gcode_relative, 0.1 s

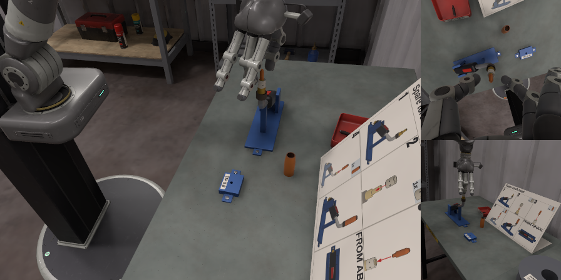R 664 26 240, 0 0 -100, -48 -88 0, 44, tips 0 -35 175, 30 120 161, 0 33 178, -30 124 158. Camera 708 -630 629, -21 71 -68, 98 19 -9

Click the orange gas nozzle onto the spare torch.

G91 G1 X1.6 Y-1.7 Z5.7 A0.0 B0.0 C0.0 S44.9
